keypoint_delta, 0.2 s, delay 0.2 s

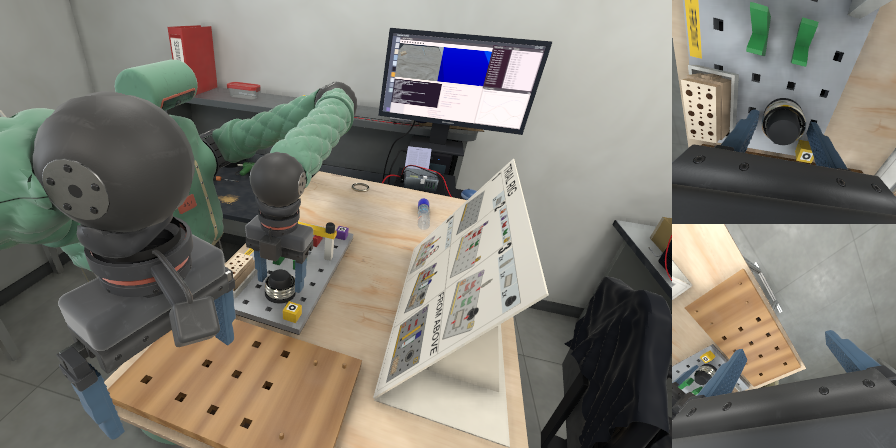R -134 305 220, 0 100 0, -56 0 -83, 110. L -77 455 535, 0 100 0, 94 0 -33, 68. Base. Camera 1581, 3 52 85, 100 -6 0

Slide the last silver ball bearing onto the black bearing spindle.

R500500500500500500500500500 L501465503501499500501500500 B500500500
